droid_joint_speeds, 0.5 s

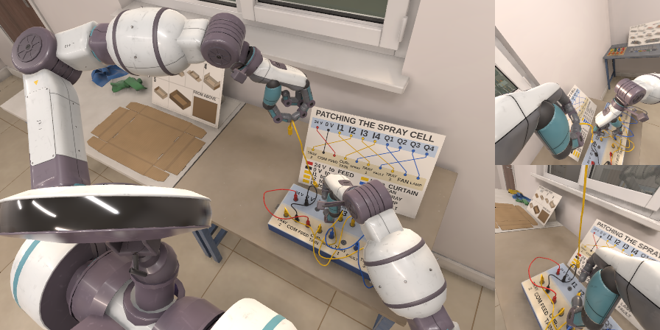R joints 59 46 -31 130 58 -80 30, 587 -109 185, -13 21 -97, 87 50 -1, 19, tips 24 30 133, 25 86 135, 8 54 93. L joints 152 46 -100 118 106 -55 37, 600 0 493, -14 -16 -98, -76 66 0, 0, tips 24 -49 134, 28 -65 136, 9 -56 79. Torso joints 423. Base. Camera 85 -299 1084, 46 42 -78, 54 -83 -14

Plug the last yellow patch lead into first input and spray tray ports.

[0.00, 0.00, 0.00, 0.00, 0.00, 0.00, 0.00, 0.83, 0.000, 0.000, 0.000, 0.000, 0.000, 0.000, 0.000, 0.000, 0.000, 0.01, -0.06, 0.02, 0.02, 0.03, 0.03, 0.06, 1.00, -0.002, 0.004, 0.001, -0.001, -0.002, 0.001, 0.000, 0.002, 0.006, 0.000, 0.000, 0.000, 0.000]
